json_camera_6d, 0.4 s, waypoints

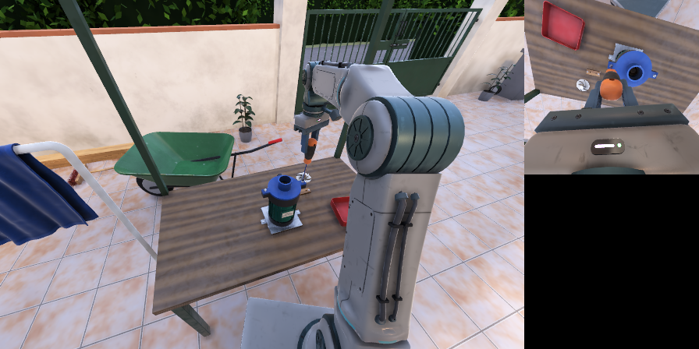R 161 -95 657, 4 77 64, -81 39 -42, 32. Base. Head 7 42. Camera 750, 0 -74 -67
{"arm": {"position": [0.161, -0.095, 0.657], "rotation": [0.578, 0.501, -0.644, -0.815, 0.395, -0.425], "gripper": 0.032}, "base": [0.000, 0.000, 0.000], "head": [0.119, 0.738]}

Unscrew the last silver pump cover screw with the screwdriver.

{"arm": {"position": [0.161, -0.090, 0.656], "rotation": [0.996, -0.091, -0.011, 0.053, 0.673, -0.738], "gripper": 0.022}, "base": [0.000, 0.000, 0.000], "head": [0.116, 0.738]}
